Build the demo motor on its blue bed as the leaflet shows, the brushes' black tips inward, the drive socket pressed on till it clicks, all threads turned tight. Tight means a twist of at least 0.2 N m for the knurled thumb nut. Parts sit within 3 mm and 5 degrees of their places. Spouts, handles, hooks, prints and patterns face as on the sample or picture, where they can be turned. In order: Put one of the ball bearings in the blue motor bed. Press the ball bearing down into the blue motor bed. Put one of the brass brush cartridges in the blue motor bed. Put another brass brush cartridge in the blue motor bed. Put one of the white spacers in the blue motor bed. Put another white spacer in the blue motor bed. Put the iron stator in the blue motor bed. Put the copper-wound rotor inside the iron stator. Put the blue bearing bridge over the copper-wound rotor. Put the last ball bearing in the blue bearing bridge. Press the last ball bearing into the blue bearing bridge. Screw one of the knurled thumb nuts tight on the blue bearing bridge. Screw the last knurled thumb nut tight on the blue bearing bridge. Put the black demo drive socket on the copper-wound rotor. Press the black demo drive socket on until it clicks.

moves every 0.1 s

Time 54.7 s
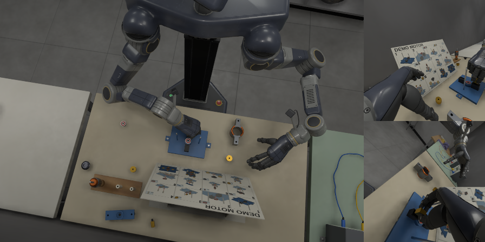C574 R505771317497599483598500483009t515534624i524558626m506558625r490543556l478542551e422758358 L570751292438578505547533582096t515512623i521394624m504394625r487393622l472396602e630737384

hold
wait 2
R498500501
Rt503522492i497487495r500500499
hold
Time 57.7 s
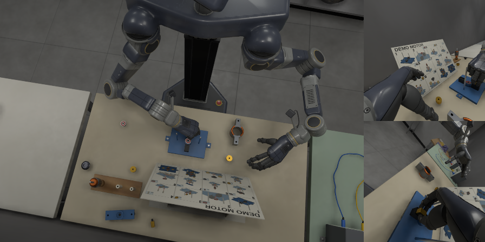C574 R505775317501599484599497485012t514532624i524559626m506559626r490543556l478542551e422761365 L570751292437578505547533582096t515512623i521394624m504394625r487393622l472396602e630737384

Rt500497500i500503500m500503500
Rt500493500i500508500m500508500r500499502l500499501
R499499501i500508500m500508500r500497503l501498505
Rt501496500r500498506l500499503
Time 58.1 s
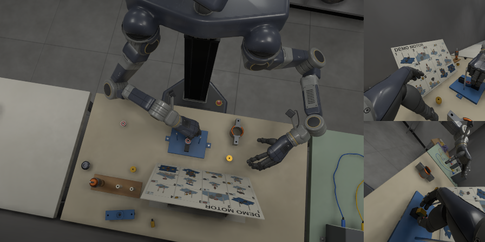C574 R505775317501599484599497485027t514526624i524567626m506567626r490541558l478540554e422761364 L570751292438578505547533582096t515512623i521394624m504394625r487393622l472396602e630737384

Rr500499504l501498504
Rl501498503
R499496501t500498500i500502500m500502500r500500502
R499488501r500500502l500500502
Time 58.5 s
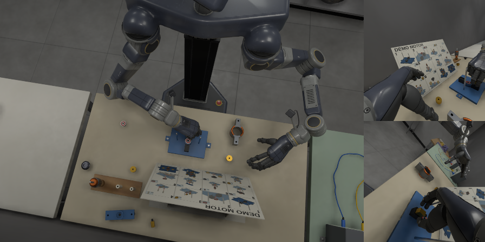C574 R505773317501599484599497485030t515524624i524570626m506569626r490540563l479538557e422761364 L570751292438578505547533582096t515512623i521394624m504394625r487393622l472396602e630737384

R500479501r500500502
R500472501r500500502l500500501
R496463500499501499500r500500502l500500502
R491454499498502498500r500500502
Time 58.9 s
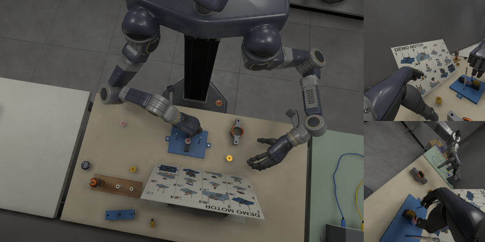C574 R504759316502598483599495484032t515523624i524570626m506570626r490540565l479539559e421755356 L570751292438578505547533582096t515512623i521394624m504394625r487393622l472396602e630737384

R482454497497502496500
R471459493496501493500
R460470490496501491500
R451484488496500490500
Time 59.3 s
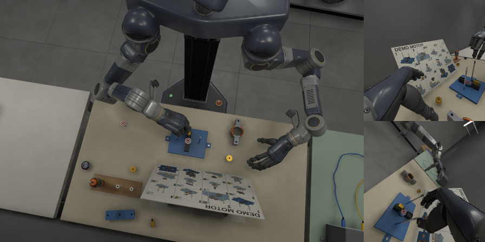C574 R493744313510597477597486482032t515523624i524570626m506570626r490540566l478539560e415751356 L570751292437578505547533582096t515512623i521394624m504394625r487393622l472396602e630737384

R447496486496500490500e491515541
R447504485497501492500
R449508485498501495500
R450510485498501498500
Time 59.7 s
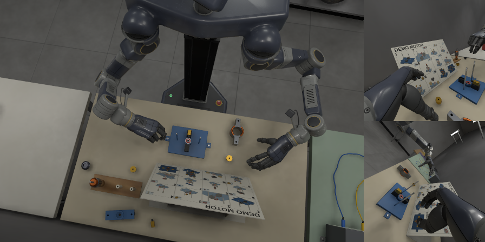C574 R468745306522593472595472483032t515523624i524570626m506570626r490540566l478539560e413757371 L570751292438578505547533582096t515512623i521394624m504394625r487393622l472396602e630737384

R450511485498502502500
R450511486499503505500
R451510486500504507500e485487503
R451510485501505510500
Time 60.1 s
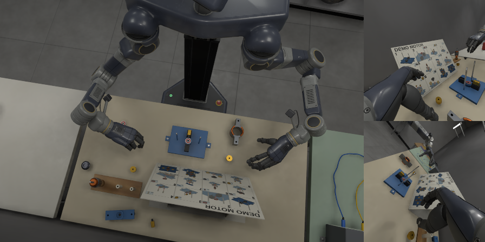C574 R446750299514595471595479478032t515523624i524570626m506570626r490540566l478539560e409755375 L570751292438578505547533582096t515512623i521394624m504394625r487393622l472396602e630737384

R452510485502505512500
R454509486502505513500
R462508488502505512500
R473505492502504509500
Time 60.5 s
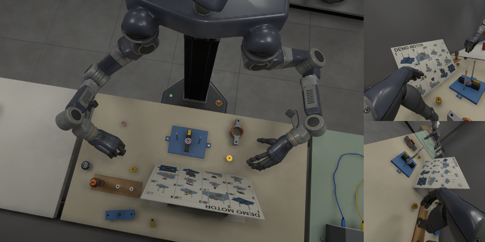C574 R428754294497596473596495472032t515523624i524570626m506570626r490540566l478539560e404748374 L570751292438578505547533582096t515512623i521394624m504394625r487393622l472396602e630737384

R485502496501502506500
R495500499
hold
hold
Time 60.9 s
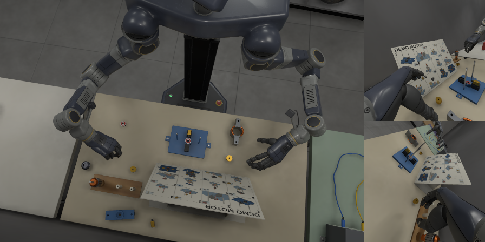C574 R424755292492596474595500470032t515523624i524570626m506570626r490540566l478539560e402747373 L570751292438578505547533582096t515512623i521394624m504394625r487393622l472396602e630737384

R500500501
B501500501
B508498508
B522495520
B535491533
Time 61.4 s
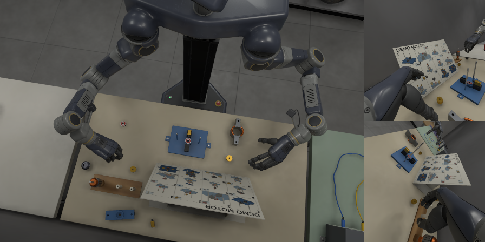C574 R426754287492596473596500473032t515523624i524570626m506570626r490540566l478539560e402747366 L571751291437578502545534583096t515512623i521394624m504394625r487393622l472396602e629737383

B543490540
B544490541
B538491535
B526494524
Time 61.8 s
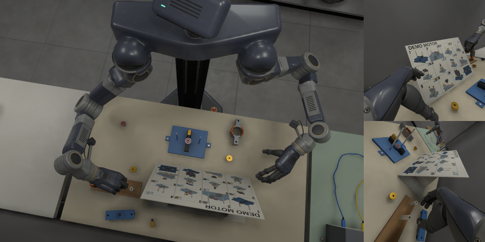C574 R432756257496596474599500484032t515523624i524570626m506570626r490540566l478539560e400747335 L576752278438578496535532588096t515512623i521394624m504394625r487393622l472396602e623737379

B510498511
hold
hold
hold
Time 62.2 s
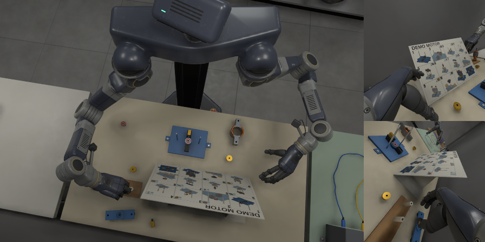C574 R435754256496596473599500486032t515523624i524570626m506570626r490540566l478539560e400747331 L578751280438578494533533588096t515512623i521394624m504394625r487393622l472396602e622737380

hold
hold
hold
hold
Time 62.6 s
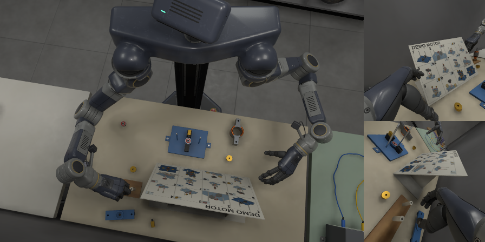C574 R434755254496596473599500486032t515523624i524570626m506570626r490540566l478539560e400747331 L578751278438578495533533588096t515512623i521394624m504394625r487393622l472396602e623737379

hold
R500499502
R500500499
R501503493501499500500
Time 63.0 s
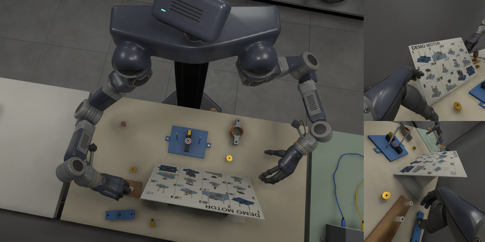C574 R435755255496596473599500486032t515523624i524570626m506570626r490540566l478539560e400747331 L578751279438578494533533588096t515512623i521394624m504394625r487393622l472396602e622737379

R503505486501498500500
R506508476502497500500
R507512466503497500500
R510514461503496499500
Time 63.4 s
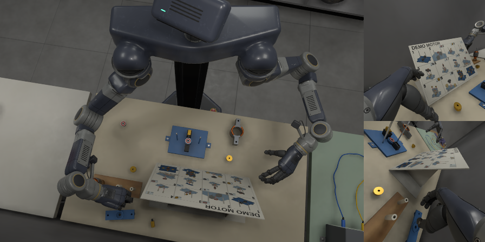C574 R436758246497597476599500490032t515523624i524570626m506570626r490540566l478539560e402743322 L578751279438578494533533588096t515512623i521394624m504394625r487393622l472396602e622737379

R512515460503496499500
R517514464503496500500
R522513469502497500500
R527512476e518490477
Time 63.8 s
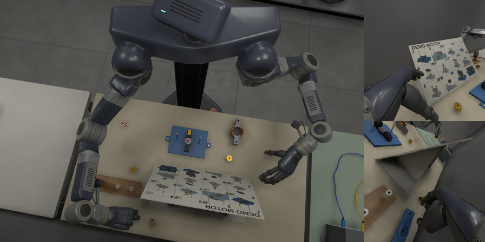C574 R443765230499598481600500496032t515523624i524570626m506570626r490540566l478539560e410736307 L578751278438578494533533588096t515512623i521394624m504394625r487393622l472396602e622737379

R530510484500499500500
R532509490
R533509493
R531512494
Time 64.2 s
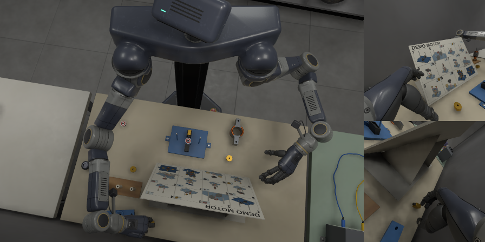C574 R456770222500598482600500497032t515523624i524570626m506570626r490540566l478539560e417735301 L578751278438578494533533588096t515512623i521394624m504394625r487393622l472396602e622737379

R526514496
R515515498
R506514500
R501508501
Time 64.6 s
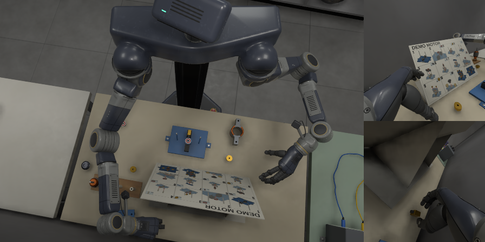C574 R466777220499598482600500497032t515523624i524570626m506570626r490540566l478539560e422738300 L578751278438578494533533588096t515512623i521394624m504394625r487393622l472396602e622737379

R499502501
hold
hold
R500503501t500501500i500499500m500499500
